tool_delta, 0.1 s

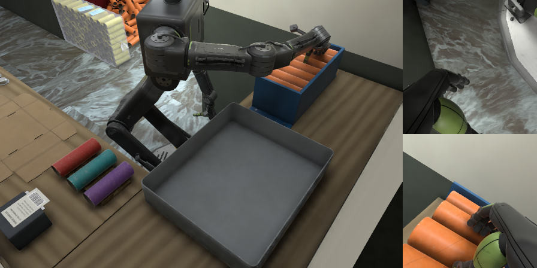R 457 727 1184, -4 96 26, 57 -20 80, 62, tips 15 8 125, 21 87 125, 4 83 125, -12 82 121, -28 88 109. L -10 1331 1435, -63 72 30, -74 -67 8, 96, tips 15 12 123, 21 -106 124, 4 -106 125, -13 -107 122, -28 -104 102. Base. Camera 1685, -1 71 70, 100 1 0

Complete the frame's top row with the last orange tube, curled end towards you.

R500499504501500500508t500495499i500500500m500507501r500510500l500500500 L500500500500500500500t500500500 B500500500
